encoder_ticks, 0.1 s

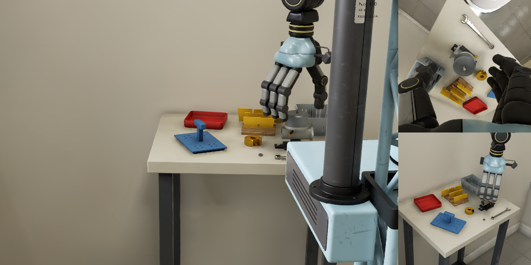R joints 27 34 48 115 -36 46 -78, 631 108 971, 1 0 -100, -50 86 0, 120, tips 0 -76 176, 30 70 179, 0 68 178, -30 70 178. Torso joints 503. Camera -935 483 1426, 95 -8 -31, -8 -100 1
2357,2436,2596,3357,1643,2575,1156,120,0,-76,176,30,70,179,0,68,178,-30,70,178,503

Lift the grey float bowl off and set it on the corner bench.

2352,2441,2588,3359,1636,2567,1161,104,0,-69,176,30,59,179,0,57,178,-30,59,178,503
